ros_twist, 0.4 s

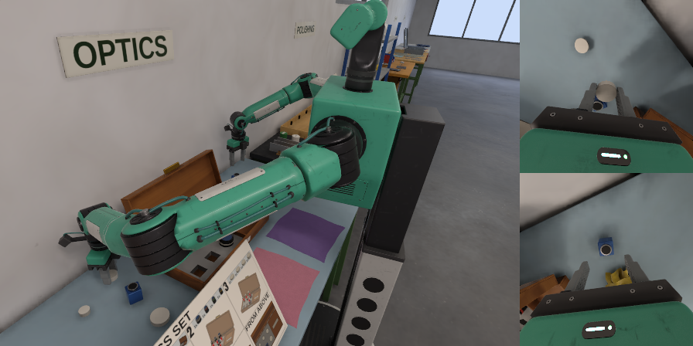R 553 -391 130, 1 0 -100, -34 -94 -1, 68. L 641 392 89, 0 -1 -100, 34 -94 1, 37. Base. Camera 46 898 829, 25 -84 -48, -95 -32 6

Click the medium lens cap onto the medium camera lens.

right_twist: {linear: {x: 0.000, y: 0.000, z: 0.000}, angular: {x: 0.00, y: 0.00, z: 0.00}}
right_gripper: {position: 0.068}
left_twist: {linear: {x: -0.153, y: -0.053, z: 0.043}, angular: {x: 0.00, y: -0.01, z: -0.17}}
left_gripper: {position: 0.027}
cmd_vel: {linear: {x: 0.000, y: 0.000}, angular: {z: 0.000}}
